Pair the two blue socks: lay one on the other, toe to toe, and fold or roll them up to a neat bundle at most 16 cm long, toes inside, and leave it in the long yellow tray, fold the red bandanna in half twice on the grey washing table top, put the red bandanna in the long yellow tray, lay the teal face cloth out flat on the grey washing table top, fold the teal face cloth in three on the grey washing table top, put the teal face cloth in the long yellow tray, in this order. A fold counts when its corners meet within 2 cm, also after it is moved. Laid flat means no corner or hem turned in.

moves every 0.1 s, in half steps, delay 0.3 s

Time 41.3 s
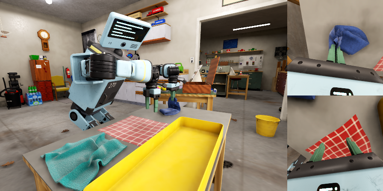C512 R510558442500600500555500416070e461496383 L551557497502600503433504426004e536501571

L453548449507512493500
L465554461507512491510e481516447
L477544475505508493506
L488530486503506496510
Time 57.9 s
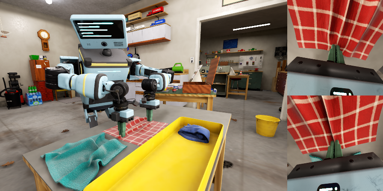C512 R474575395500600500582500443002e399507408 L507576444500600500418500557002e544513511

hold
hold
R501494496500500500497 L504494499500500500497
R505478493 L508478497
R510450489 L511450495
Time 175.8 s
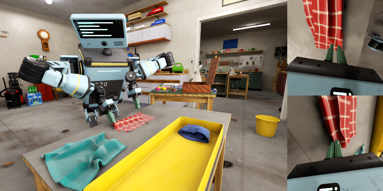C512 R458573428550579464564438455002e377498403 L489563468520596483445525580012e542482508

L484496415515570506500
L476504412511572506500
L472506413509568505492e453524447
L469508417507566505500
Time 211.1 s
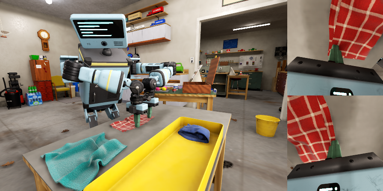C512 R490575422500600501582501442000e416500416 L507576458499600501418499558000e549498518

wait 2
R500502500
L502502502
L503502505
L505502505
R500504500 L507502505
L507502505
L507502505
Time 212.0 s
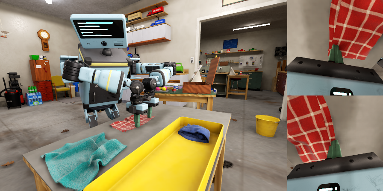C512 R490575422500600501582501442000e416500416 L507576458499600500418499558000e550498518

R500502500 L507502507
L507502507
hold
hold
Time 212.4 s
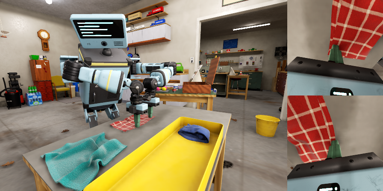C512 R490575422500600501582501442000e416500416 L509576459499600500418499558000e550498520

hold
R500498500 L502498500
R500490500498502500500 L502490500500502498500
R498476502498504500500 L500476498500506498500
R493466505498510500510 L497466495498510500510
R484462514500522500507 L495464491500522500507
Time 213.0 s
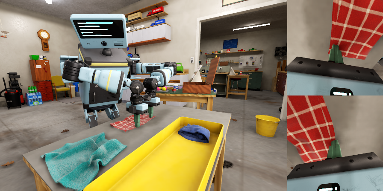C512 R490575422500600501582501442000e416500416 L510576460499600501418499558000e551498521

R476464525500536500509 L496464485500536500510
R464472537500552500500e476470486 L493472477500552500500
R455482548500564500512 L492482473500564498518
R452490554500570500500 L490490468500570500500e485490474
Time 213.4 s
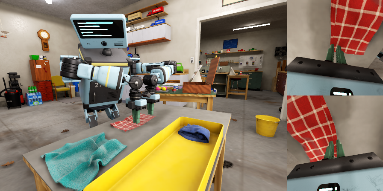C512 R488569424500600500576500435009e413496414 L509570459500600500424500565005e551495521

R456494556500574498509 L489492466500572502509e484492471
R466496554501576496500 L483496463499574504500e482502469
R477500551499574492508 L477502462501574506508e477510462
R489502549498574488500 L471504460503574508500e473512460
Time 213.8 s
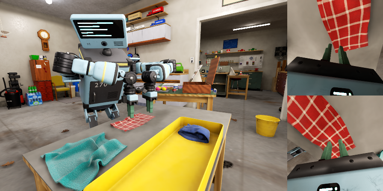C512 R479564433501600499541499409022e407491411 L508565453500600500460500592023e548493516

R493506548498574488507 L469506459503574510507e471514460
R496508544496570487500 L469506461503570510500e468514457
R496506540496564487503 L473506464501564508503
R496504530497548490500 L480504473501548506500
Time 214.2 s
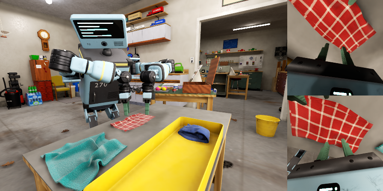C512 R474564445506600497486498401040e405488410 L503565445496600502514498599040e544494508

R497502520499530494500 L488504484499530504500
R499502510501516496500 L493502493500516502500
R501500504500508498500
L498500498
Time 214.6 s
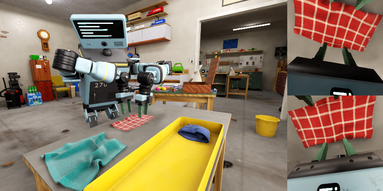C512 R473565453513599490444499417050e409488412 L497566438491599507557499582050e537497500

hold
hold
hold
R501510496500498500500 L500508500
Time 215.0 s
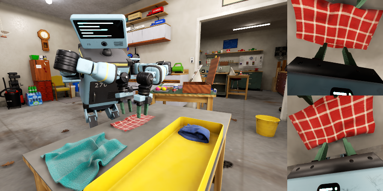C512 R473565454514598489437500422050e409489412 L496566437491599508563499578050e536498499

R501520492500496500500 L500518500500496500500
R501530490500494500500 L500530502500494500500
R501534490500494500500 L498536502500494500500
R501530494 L498532500
R501522496500498500500e504510503 L500524500
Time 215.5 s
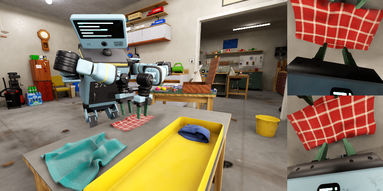C512 R473567454514598489438500421050e409490412 L496568436491599508562500579050e536499499

R500516500e504502503 L500516500
R500510500 L500510500
hold
hold
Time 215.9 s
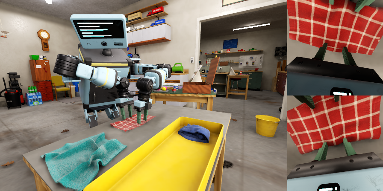C512 R473573452514598489441500419050e409494412 L496575437491599508560499580050e536503499

L502502500
hold
R500502500
L500504500
R500504500
L500506500
R502506500500500500490 L500506500500500500490
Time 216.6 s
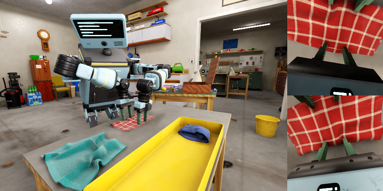C512 R473575452514598489441500419049e409494412 L496576437491599507560500580050e535503499

L502506502
R504506503500500500490 L503506505500500500490
R505506507500500500490 L505506509502500500490
R507506509500500502490 L507506509502500500490
R507506509500500502490 L509506511500500500490
R507506509500500500490 L509506511500500500490
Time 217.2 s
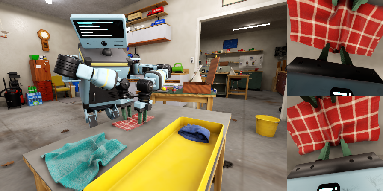C512 R473575452514598490441500419033e410494412 L496576437491599507560500580034e536503499

R507506509500500500490 L509506511500500498490
R507506509500500500493 L507506509499500496493
R507506509500500500495 L507508509497500495494
R507506509 L509508509497500495500
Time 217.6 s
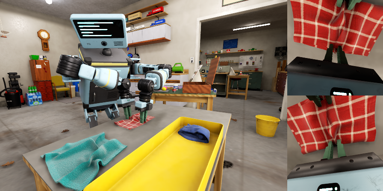C512 R475575454514598489441500419013e412494413 L498576439491599507560500580014e538503501

R505506507 L509508509499500496500
R503506505 L507508507
hold
R502506502
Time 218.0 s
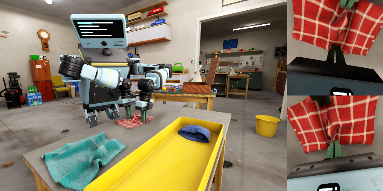C512 R476575456514598489441500419002e414495415 L499576440494600504560500580006e539502503

hold
hold
R500492500502498500497 L503494505500496500497
R498476498502492500500 L505478507500490500500
R499450496500486500500 L507454509500484500500
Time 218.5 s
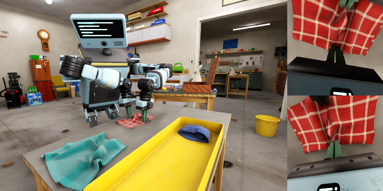C512 R477575457514598489441500419002e414495415 L499576441494600504560500580006e540502503

R497428494500480500504 L507430511500478500500
R498418488498470502500 L508416513498470500500
R501418478496458501500e475446494 L512418518496458499497e522452531
R509422467492444503500e476448497 L517424521492442501500e525452540
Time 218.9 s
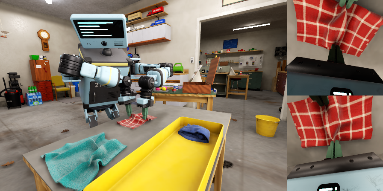C512 R477569456515598491446500416002e412492414 L500571442494600504554500584002e541500505

R516428460488434502500e476460497 L519430523488432502500
R523438453486428502500e480472497 L523436521484426502504
R530446448484428500500e484480498 L530446516484426500500
R545464442482434496500e492490499 L538462501482434498500
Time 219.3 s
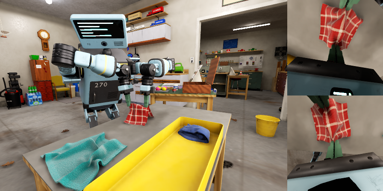C512 R477552452517598492474496403002e407481412 L503553446494600498525504597002e546490512

R561480438483442494500e508502503 L544478488482440496500
R572492433481448491500e518514504 L550490477483444492500
R576498432481450489500e522520505 L552498473483450490500
R580500432482452487500e522522505 L555498469481452489500
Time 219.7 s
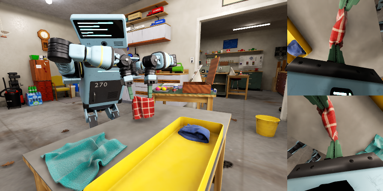C512 R484540441522597490525484404002e403476412 L509541449500598483473517595002e551483523

R580500432484456488500e527524506 L559498470481454489500
R582500435484466486500e533524513 L562500464484464488500e500500498
R584504437486474486500e540530518 L564502459486472488500e496506487
R583502441486480486500e541530522 L565500453488478486500
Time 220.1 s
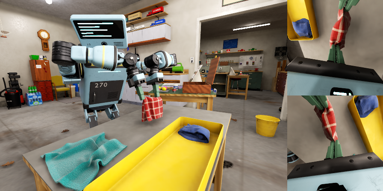C512 R498539428531594488553472420002e408480413 L519540444513596474444529577002e551482525

R574504448488486486500e545530524 L563502456490484488500
R556502459491490489500e537522521 L547500466491490491500
R536498475495494493500e524510517 L529498478495494493500
R518504488 L514504490499496496500
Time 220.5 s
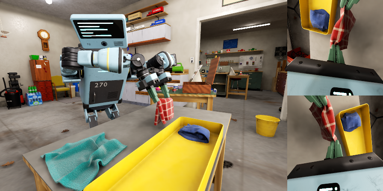C512 R517539412544589486568457440002e416486417 L535540435531590468429544555002e550483522

R509498495498500498500 L505498495
hold
L500500500
hold
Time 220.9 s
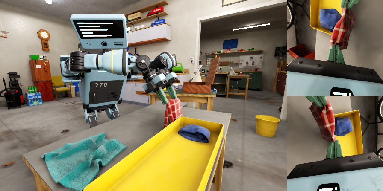C512 R526539406549586485568451445002e422489421 L542540430537586466428550549002e549484520

hold
hold
hold
hold
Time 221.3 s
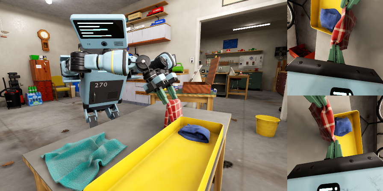C512 R526539406549586485568451445002e422489421 L542540430537586466428550549002e549484519

hold
hold
hold
hold
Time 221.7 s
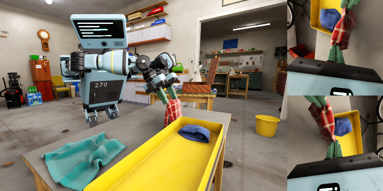C512 R526539406549586485568451445002e422489421 L542540430537586466428550549002e549484519

hold
hold
hold
hold
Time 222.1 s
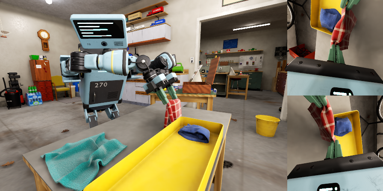C512 R526539406549586485568451445002e422489421 L542540430537586466428550549002e549484519

R500502500500498500490 L500502502500500500490
R493506505 L493506505
R484514510 L484514510
R471524520 L471524520
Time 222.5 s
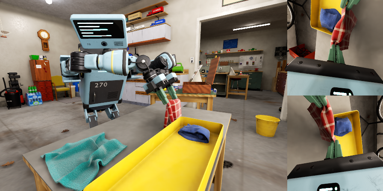C512 R526539406549586485568451445002e422489421 L542540430537586466428550549002e549484519

R457534530 L460532529
R446536537 L450536537
R442534542e455492474 L444534543
R439532546e453494475 L439534546
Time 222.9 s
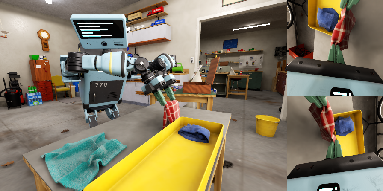C512 R523542408550585485568451446002e419490418 L539543432537586466428550549002e550485520

R437532546500500500500e457500478 L439534546e497510494
R437542544500500498500 L439540544498500498500e492514485
R439546544499500496500 L440546542497500495500e489522478
R441550544497500495500 L442552542497500494500e486530472
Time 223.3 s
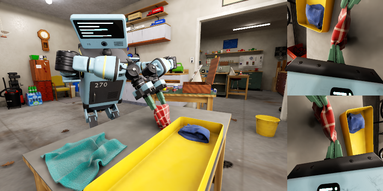C512 R511549417550585485568450446002e409489412 L527550441537586466429550549002e550488521

R444550543495500493500 L444552543495500493500
R444548539493502493500 L446546539493500493500
R446542537493502493500 L446542537495498493500
R450536537495500493500 L449538535495498493500
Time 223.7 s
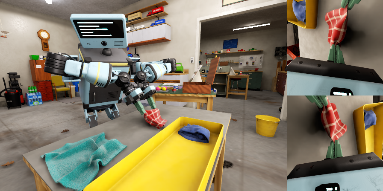C512 R497559427553583483566447447002e400492408 L513560450540584464430553548002e549493516

R453532536497500494500 L453534534495500493500e471532462
R460526529 L461526531
R466522524498500498500 L466520526500500498500
R477514517 L477512517
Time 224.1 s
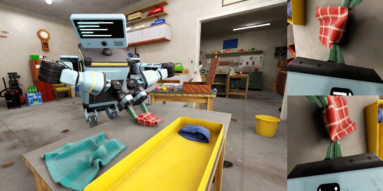C512 R486568435557579479563441449002e393501406 L501569458545580461433559544002e544501509

R486508510 L487508508
R493506505 L494504503500500500500
L498502502
hold
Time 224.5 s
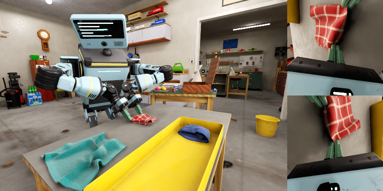C512 R478572440559577478561439449002e390507405 L494574464547579460434561544002e540506504

hold
R498498502500500502518
R495492503
R497492504
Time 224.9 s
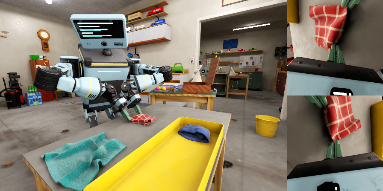C512 R478573441559577478561439449002e389507405 L493574464547579460434561544002e539507503

L500502500
hold
hold
hold
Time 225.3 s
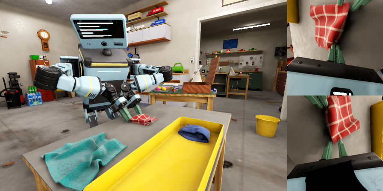C512 R477572442559578477561439449020e389507405 L493574464547579460434561544002e539507503

R495500503
R489498509500500500503e498496500
R478496515502500502500e492492497
R473490518503500505500e492488497
R473480516512498518500
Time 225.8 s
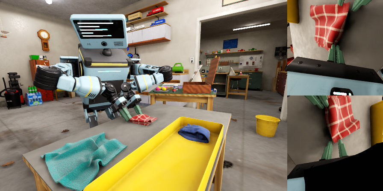C512 R476572442559578478561439449020e389506405 L493574464547579460434561544002e539507503

R479466509518494531495
R491454493517490539500e504444499
R503450480514484544492e512470502
R522452471510472542500e527480506
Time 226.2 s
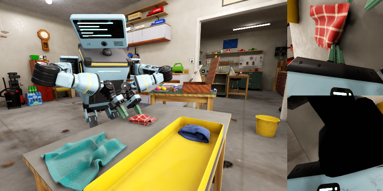C512 R471568445552584483567448447023e388503405 L493574464547579460434562544002e539507503

R546460462507458533496
R570474461505446523500
R590488466504436515495
R595500483505430507500
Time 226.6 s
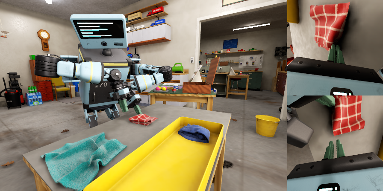C512 R473558441526597497587475457004e391494405 L493574464547579460434562544002e539507503

R597506501504426499500
R592512523503424490500e580526546
R589516543504422484500e578526551
R579520555502426482500
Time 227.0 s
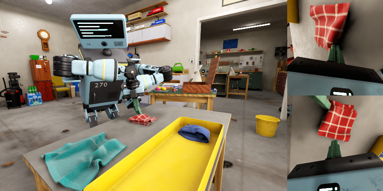C512 R492556435514598510599486502000e407494411 L493574464547579460434561544002e539507503

R564528563498434484500
R549532567496446485500
R537532568498454486500
R524528556497466490500
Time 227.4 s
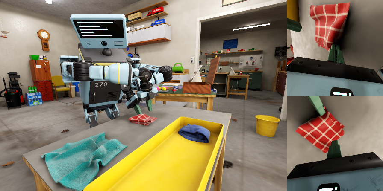C512 R510559445515597521581476553000e424500422 L493574464547579460434561544002e539507503

R515518538497480494500
R509510521499488496500
R505506509
hold
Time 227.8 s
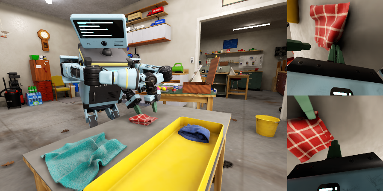C512 R517566458516596524559471575000e432506431 L493574464547579460434561544002e539507503

hold
hold
R498506500e497494495
R496514499
R494522497
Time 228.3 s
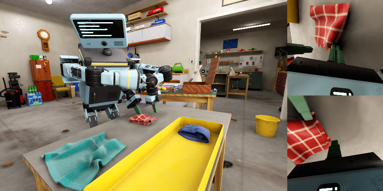C512 R518567460516596524556471578000e433507432 L493574464547579460434561544002e539507503

R493528495
R492528497
R494522497
R496514497
